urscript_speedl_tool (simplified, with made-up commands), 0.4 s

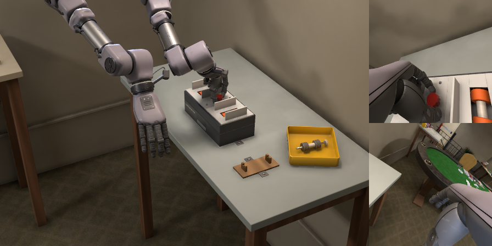R -99 958 1374, 0 100 0, 35 0 -94, 96, tips 15 -12 123, 26 105 124, 5 106 125, -16 106 122, -40 102 103. L 87 1021 1708, 0 100 -1, -45 -1 -89, 17, tips 15 -24 124, 22 -69 125, 5 -43 74, -11 -40 66, -27 -38 59. Base. Camera 1124, -1 55 84, 100 2 0

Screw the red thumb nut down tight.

right: speedl(in_tool([0.000, 0.000, 0.000, 0.00, 0.00, 0.00]), a=5)
right: rq_move(0)
right: set_thumb([0.000, 0.000, 0.000])
right: set_index([0.000, 0.000, 0.000])
right: set_middle([0.000, 0.000, 0.000])
right: set_ring([0.000, 0.000, 0.000])
right: set_little([0.000, 0.000, 0.000])
left: speedl(in_tool([-0.002, 0.003, 0.001, -0.01, -0.01, -1.10]), a=5)
left: rq_move(226)
left: set_thumb([0.000, -0.001, 0.000])
left: set_index([-0.001, 0.015, 0.000])
left: set_middle([0.000, 0.000, 0.000])
left: set_ring([0.000, 0.000, 0.000])
left: set_little([0.000, 0.000, 0.000])
set_base([0.000, 0.000, 0.000])
